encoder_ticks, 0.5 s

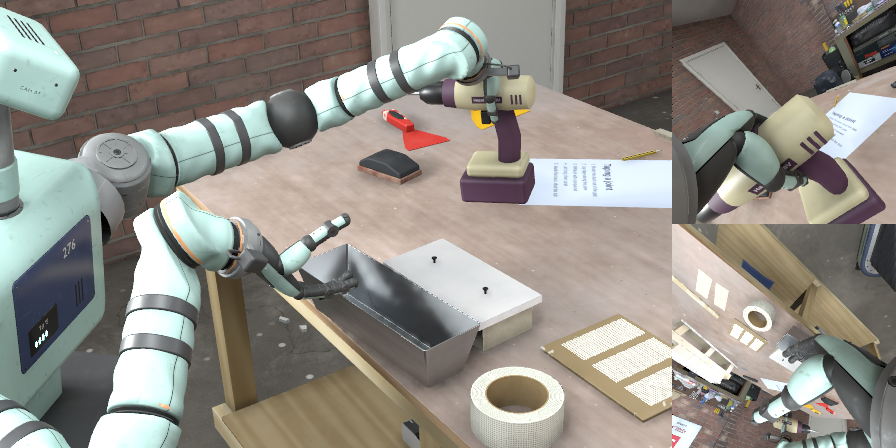R joints 75 42 -32 126 85 -94 -99, 490 8 286, 76 64 11, -4 22 -97, 78, tips 13 -6 104, 18 85 105, 4 85 105. L joints 73 69 -29 59 61 -121 117, 585 625 230, 16 25 -95, -3 -97 -26, 29, tips 12 -8 104, 22 -53 105, 4 -46 99. Torso joints 231. Camera 777 -922 823, -27 85 -46, 96 26 -7
2902,2521,1687,3486,3015,978,923,78,13,-6,104,18,85,105,4,85,105,2877,2832,1719,2723,2741,670,3378,29,12,-8,104,22,-53,105,4,-46,99,231

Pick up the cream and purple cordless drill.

2896,2523,1689,3488,3013,980,919,79,13,-6,104,18,85,105,4,84,105,2713,3004,1793,2912,2791,963,3243,15,16,-44,93,18,-37,100,4,-32,87,232
